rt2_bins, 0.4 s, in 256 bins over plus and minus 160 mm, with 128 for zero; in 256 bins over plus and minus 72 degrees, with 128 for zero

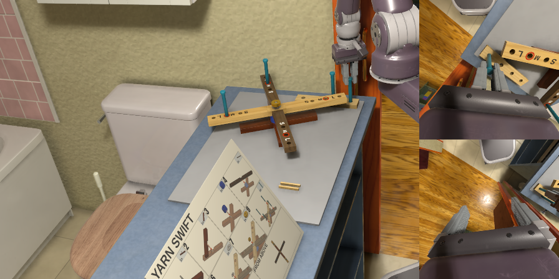R 318 -146 311, 0 0 -100, 0 100 0, 94. L 409 137 108, 0 0 -100, 19 98 -1, 16. Base. Camera -1062 898 1078, 81 -15 -57, -29 -94 -16

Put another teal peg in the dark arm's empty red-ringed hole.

0 128 128 128 128 128 128 0 128 128 133 128 128 128 255 128 128 128
